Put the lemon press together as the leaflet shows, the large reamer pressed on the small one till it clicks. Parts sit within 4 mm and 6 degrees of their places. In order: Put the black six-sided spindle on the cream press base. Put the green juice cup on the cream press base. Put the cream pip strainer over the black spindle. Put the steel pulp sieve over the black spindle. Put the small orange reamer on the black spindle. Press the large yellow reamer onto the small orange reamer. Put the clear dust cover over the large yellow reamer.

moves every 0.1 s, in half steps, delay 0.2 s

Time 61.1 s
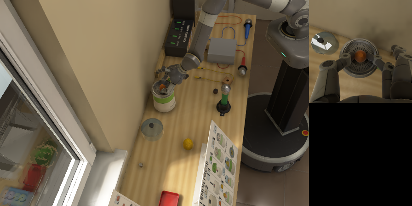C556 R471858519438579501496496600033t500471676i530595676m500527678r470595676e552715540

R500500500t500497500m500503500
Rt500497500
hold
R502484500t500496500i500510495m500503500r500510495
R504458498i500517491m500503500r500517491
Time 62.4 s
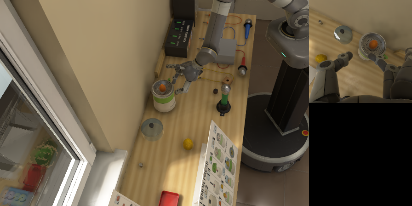C556 R493845503440579487475497597045t500465676i530623657m500533678r470624657e562701542

R538544417500474500500
R532548415498474500500
R526550417498474500500
R520554416498474498500
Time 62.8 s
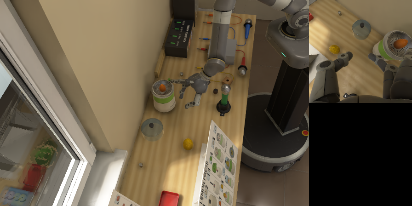C556 R502856482444579474454497589045t500465676i530625657m500533678r470625657e556709537

R514556414498474498500
R508556416498474500500
R498556420498476500500
R490554424500478500500
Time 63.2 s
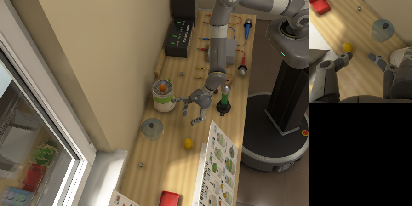C556 R505868463451579463437498578045t500465676i530625657m500533678r470625657e550723530

R483546436500482500500
R483534452498488500500
R487520472498494500500
R492508490
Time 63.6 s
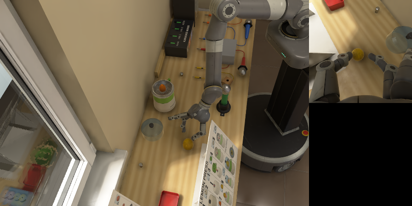C556 R503877450456579457429498570045t500465676i530625657m500533678r470625657e546735523

hold
R502500502500500500500
hold
hold
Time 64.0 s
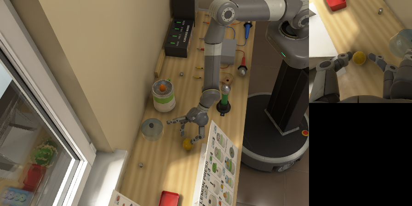C556 R502878449456579457428498570045t500465676i530625657m500533678r470625657e546736523

hold
R500522500t500496500m500504500
R500544500t500487500m500513500
R500554500
R500552500
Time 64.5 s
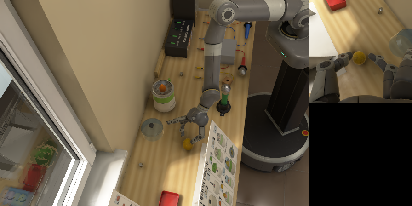C556 R502882449456579457428498570048t500463676i530625657m500535678r470625657e545741522

R502542502
R502530500
R500514500
R500504500
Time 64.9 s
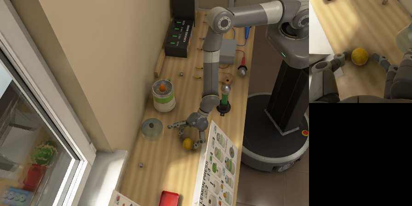C556 R502893449456579457428498570070t500452676i530625657m500546678r470625657e543750522

hold
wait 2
Rt500508500m500492500
Rt500512500m500488500
Rt500512500m500488500
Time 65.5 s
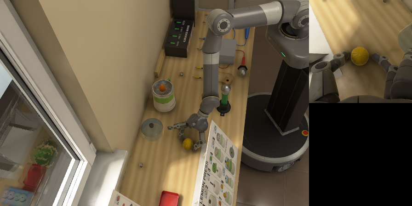C556 R502893449456579457428498570070t500452676i530625657m500546678r470625657e543751522

Rt500512500m500488500
Rt500503500m500495499r500499501
Rt500511497i500497503m500481494r500495504
Rt500520494i500493506m500467488r500493506
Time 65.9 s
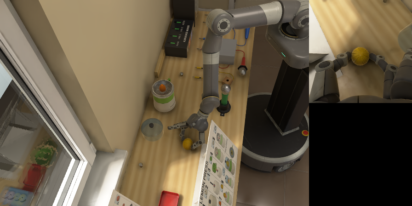C556 R502893449456579457428498570049t500463676i530625657m500535679r470625657e543751522

Rt500525491i500491508m500462484r500493506
Ri500492506m500463486r500492506
Rt500527491i500492506m500461485r500492506
Ri500493505r500492506
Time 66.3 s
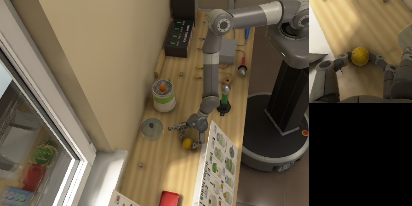C556 R502893449456579457428498570046t500464676i530618663m500533677r470618663e543751522

Rt500526492i500497502r500492505
Rr500492505
R500484504r500493504
R496454510r500492504
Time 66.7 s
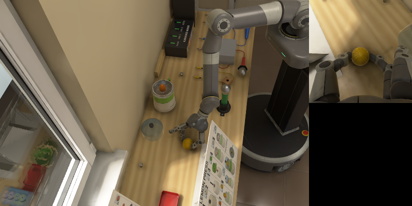C556 R502893449456579457428498570046t500464675i530606672m500533677r470607670e543751522

R492426520500504500500
R487412534500510500500r500494503
R483408544500514500500r500494502
R479408550500516500500
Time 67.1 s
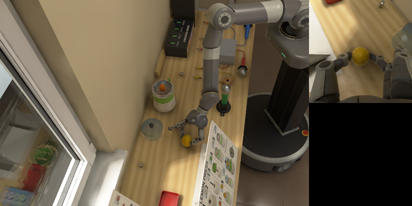C556 R500882452455579458430498571046t500464675i530605672m500533677r470600674e545737526

R477412553500518498500
R475414555500518498500
R473414557502518500500
R473416561502518500500
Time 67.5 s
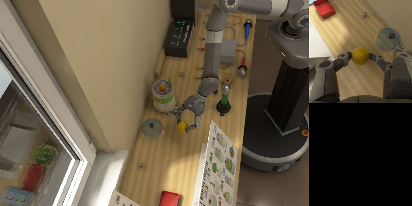C556 R495859465449579464441498581046t500464675i530605672m500533677r470594676e552718531

R472420565500518500500
R470424569500518500500
R468428573500518500500
R466434573500518498500
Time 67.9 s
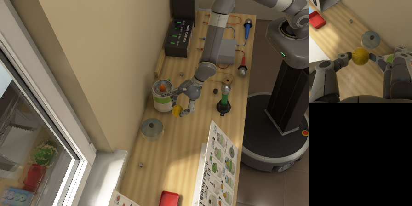C556 R488841480445578472453498588046t500464675i530605672m500533677r470594676e562702535

R464444581502518498500
R462454587502516500500
R460476589500516500500
R460506593500518500500
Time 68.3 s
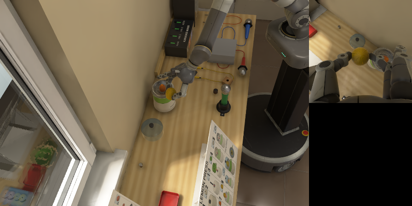C556 R481828497442579480465498594046t500464675i530605672m500533677r470594676e570693539

R464536581500518500500
R471562563500516500500
R479568546502514502500
R487560530502508502500
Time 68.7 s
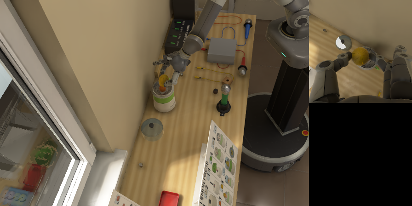C556 R472835515440579487477499597046t500464675i530605672m500533677r470594676e565698546

R494540514500504502500
R500516504
R502502500
hold
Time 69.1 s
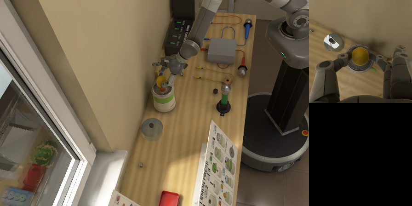C556 R470844520439579490481498598046t500464675i530605672m500533677r470594676e559705549

hold
hold
R500510500
R500522498
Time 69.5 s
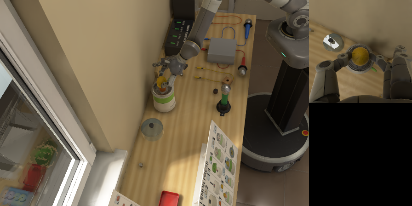C556 R471844520439578490481498598046t500464675i530605672m500533677r470594676e559705549

R498530498
R498534500
R500532502
R502530500
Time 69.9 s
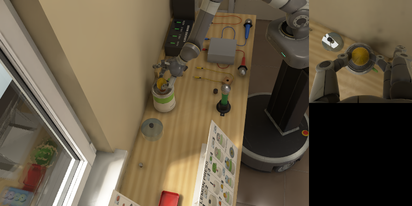C556 R470850519439579490481498598046t500464675i530605672m500533677r470594676e556710550

R500524500
R500520500
R500514500
R502514500
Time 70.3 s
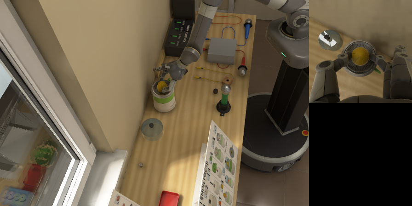C556 R470855520439579490481498598046t500464675i530605672m500533677r470594676e553715551

R502518500500500498500
R502520500
R502522500
R502522500
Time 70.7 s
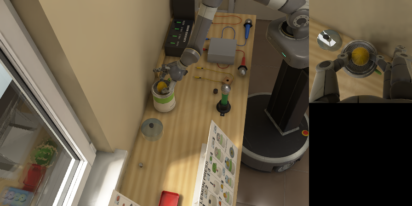C556 R470856520438578490481498598046t500464675i530605672m500533677r470594676e553716552

hold
hold
R504510500t500513497i500501499m500479495
R504502500t500499500i500501500m500499500
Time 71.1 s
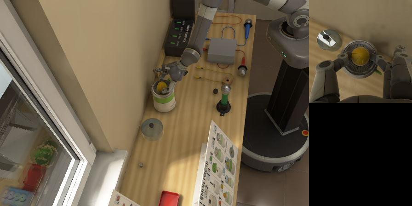C556 R470857519438578490481498598046t500464675i530605672m500533677r470594676e552716552

R502502500t500498500i500501500m500501500
Rt500497500m500502500
hold
R500502498i500501499m500501500r500502499
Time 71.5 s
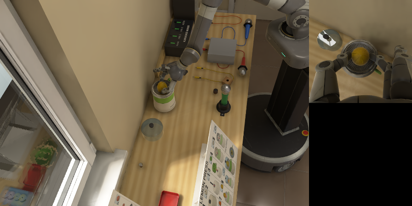C556 R470856520439579490481498598050t500462675i530605672m500535678r470594676e553715551

Ri500503498m500501500r500504498
R500488500
R500470500
R498442500i500508494r500509496
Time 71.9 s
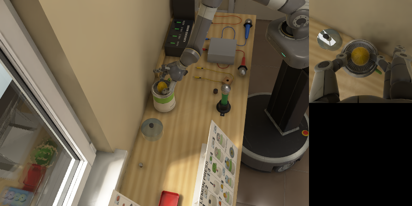C556 R470856519439579490481498598053t500461675i530604673m500537678r470596675e553714551

R498416498i500507495m500501500r500513493
R500400494i500513491r500519488
R498396492t500499500r500518488
R494396488i500517487r500514490
